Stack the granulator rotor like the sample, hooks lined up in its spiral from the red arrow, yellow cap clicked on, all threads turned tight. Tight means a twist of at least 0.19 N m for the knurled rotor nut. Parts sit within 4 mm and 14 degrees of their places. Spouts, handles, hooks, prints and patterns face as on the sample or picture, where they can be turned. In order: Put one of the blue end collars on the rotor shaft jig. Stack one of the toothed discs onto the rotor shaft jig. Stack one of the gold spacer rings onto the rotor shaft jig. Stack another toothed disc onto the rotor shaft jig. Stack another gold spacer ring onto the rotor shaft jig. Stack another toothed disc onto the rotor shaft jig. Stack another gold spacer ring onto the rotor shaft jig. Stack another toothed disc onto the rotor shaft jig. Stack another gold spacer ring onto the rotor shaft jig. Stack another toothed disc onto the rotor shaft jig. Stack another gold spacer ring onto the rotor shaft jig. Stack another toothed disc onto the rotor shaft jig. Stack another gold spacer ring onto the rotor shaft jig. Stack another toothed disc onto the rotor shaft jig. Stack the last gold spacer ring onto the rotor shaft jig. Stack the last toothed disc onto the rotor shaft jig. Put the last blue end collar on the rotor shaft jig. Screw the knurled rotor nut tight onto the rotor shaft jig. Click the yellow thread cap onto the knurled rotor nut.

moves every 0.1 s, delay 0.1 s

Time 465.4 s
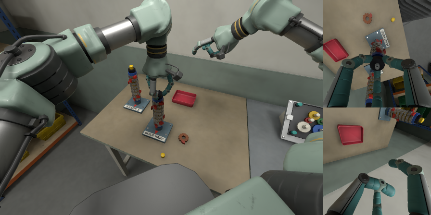C545 R543556391452571552452429553055t500528602i534519647m465520647e618538313 L496576349500600499452499413027t500522646i519491646m481489646e444531304 E478545

L499497499500567499500m534519475
L499497499500567499500e509515504
L500497499500567500500i466516476m533520475e508504501
L500497499500567500500t500473484i465516475m533521474e505499499
L500497499500567499500m534521473e505499500
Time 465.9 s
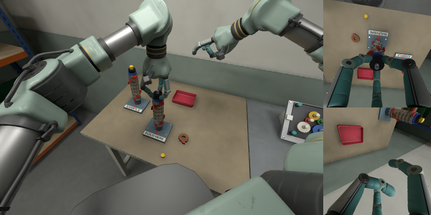C545 R543557392452571552452429553055t500528602i534519647m465520647e618538313 L496577349499600498400499496027t500521645i519491646m481488646e445537305 E478545

L500497499500568499500i465516474e506501501
L500497499500568499500t500473484m534522473e506501501
L501497499500567499500e506500500
L501496498500567499500e505498500
L501496498500567499500t500473484i464517473m535522472e505498500
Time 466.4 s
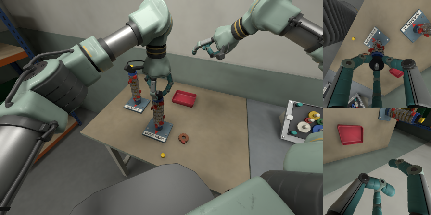C545 R543556392452571552452429553055t500528602i534519647m465520647e618538313 L496577349500600498444501583027t500521645i519490646m481488646e445537305 E478545

L501496498500568499500e505498500
L501496498500567499500e505499500
L501496498500567499500e506500500
L501496497500567499500e505498500
L500496497500568499500e504498500
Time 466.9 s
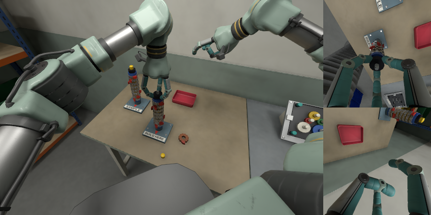C545 R543557391452571552452429553055t500528602i534519647m465520647e618538313 L496577349500600498542502591027t500521645i519490646m481489646e446537304 E478545

L500496497500568499500e504498500
L500496497500568499500e506503501
L500496497500563499500
L499496497500545499500
hold
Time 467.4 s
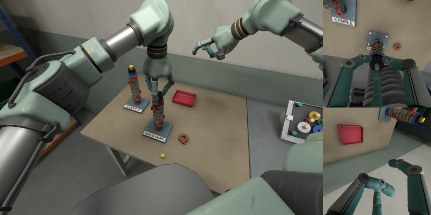C545 R543557391452571552452429553055t500528602i534519647m465520647e618538313 L496577349499600498598501518027t500521645i518490646m481489646e446539305 E478545

L499496498
Li464516474
hold
Lt500479489i472513482m528518481
Lt500492497i489505495m511507495
Lt500501500i501500500m499500500
Lt500502500i502499500m499499500
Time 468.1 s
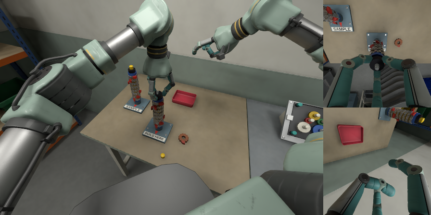C545 R543557391452571552452429553055t500528602i534519647m465520647e618538313 L496577349499600498599501513029t500522646i519490646m480488647e446540305 E478545

Lt500502500i502499500m498499500
Lt500503499i502498499m497498499
hold
Li502498500
Lt500502501i503498501
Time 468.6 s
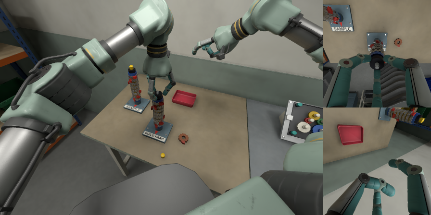C545 R543557391452571552452429553055t500528602i534519647m465520647e618538313 L496576349499600498599501513038t500527645i523487645m476486646e447539305 E478545

Lm499499501
Lt500502501
hold
L499499498500497500500i501499500
L499499498500478500500
L499498498501455500500
L499498498501439501500
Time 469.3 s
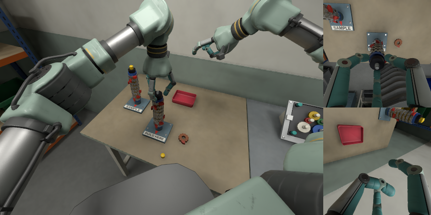C545 R543557391452571552452429553055t500528602i534519647m465520647e618538313 L496576349500600498596501526043t500529646i525485646m475485647e446537305 E478545

L499498498501434501500
L500499498500433501500
L500498498500432500500
L499498498500432500500
L499498498501433501500
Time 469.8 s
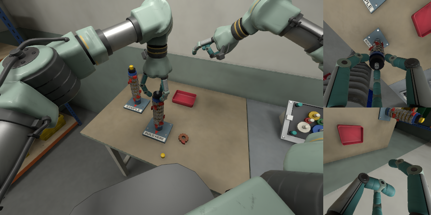C545 R543557391452571552452429553055t500528602i534519647m465520647e618538313 L496576349500600498529502596043t500529646i526485646m475485647e444527303 E478545

L499499498500433501500
L499499499500433501500
L499498499500433501500
L499498498501433501500e506493498
L500498498501432501500e505499500
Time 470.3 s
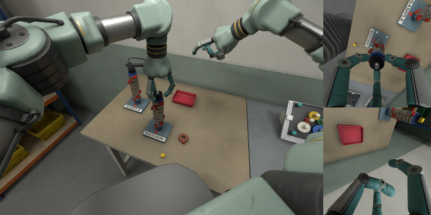C545 R543557391452571552452429553055t500528602i534519647m465520647e618538313 L496576349499600498433501574043t500529646i526485646m475485647e446519300 E478545

L499499498501432501500e502505502
L499499499500432500500e503505502
L499499498500433500500e502503501
L499499498500433500500e503502501
L499498498500433501500e504501500
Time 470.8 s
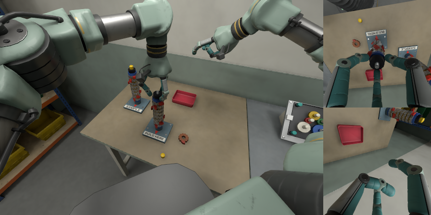C545 R543557391452571552452430553055t500528602i534519647m465520647e618538313 L496576349500600498402500481043t500529646i526485646m475485647e445519300 E478545

L500498498500432501500e505502501
L500499498500436501500e505504502
L499499498500455501500
L499499498
L499498498501493500500
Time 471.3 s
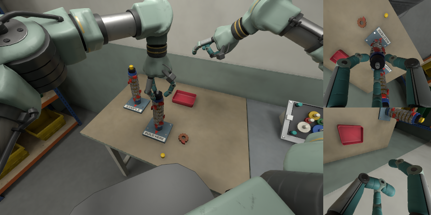C545 R543557391452571552452429553055t500528602i534519647m465520647e618538313 L496576349500600498452498412043t500529646i526485646m475485647e446519300 E478545

hold
hold
hold
Lt500497500i497502500m504503499
Lt500496500i492505500m505503499
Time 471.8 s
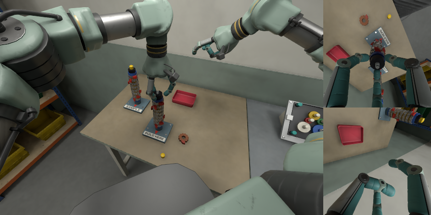C545 R543557391452571552452429553055t500528602i534519647m465520647e618538313 L496576349500600499455499411041t500528646i525486646m476485647e445519300 E478545

Lt500496500i496502500m504503500
Lt500496500i496502500m503502500
Lt500496500i501500500m503502500
Lt500496499i493504498m506503498
Lt500485493i479512488m519511489
Lt500477488i469518480m529517481
Li472517481m527516482
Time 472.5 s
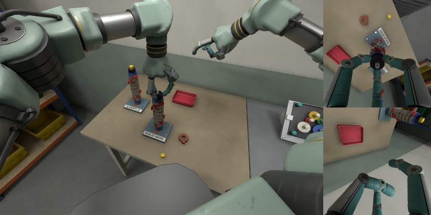C545 R543557391452571552452429553055t500528602i534519647m465520647e618538313 L496576349500600499455499411029t500523646i519489646m481489646e445519300 E478545

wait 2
Lm527516482
L499498498500504500500
L499498498500523500500
L499498498500544499500
L499498498500560499500
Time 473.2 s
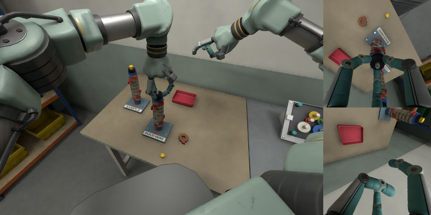C545 R543557391452571552452429553055t500528602i534519647m465520647e618538313 L496576349500600498436499423028t500522646i518488646m481489645e445521301 E478545

L499498498500566499500
L499498499500567500500t500475486i470520478m532516478
L498498500500567499500t500472483i469523474m537516473
L498498501500567499500t500469481i468525471m542516469e508527507
L499498501500568499500i473529473m544512470
